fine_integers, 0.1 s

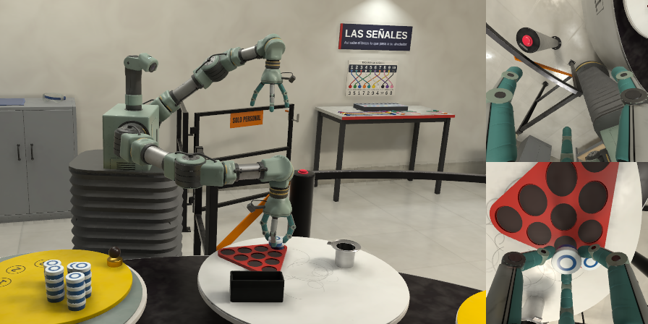R 560 -449 149, 0 0 -100, 26 97 0, 40, tips 0 -29 146, 24 14 145, -24 13 146. L 560 102 500, 0 0 -100, 0 -100 0, 142, tips 0 82 147, 71 -41 147, -71 -41 147. Base. Camera 394 -2067 837, 3 97 -26, 100 -2 4
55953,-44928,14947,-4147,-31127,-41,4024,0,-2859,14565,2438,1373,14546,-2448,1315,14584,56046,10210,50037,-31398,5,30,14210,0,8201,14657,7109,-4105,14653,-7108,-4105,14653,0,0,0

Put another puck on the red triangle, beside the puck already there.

55945,-45028,14263,-4145,-31130,-47,2559,0,-1944,14237,1417,700,14143,-1328,577,14156,56023,10179,50044,-31405,6,10,14210,0,8201,14657,7109,-4104,14653,-7108,-4105,14653,4,3,4
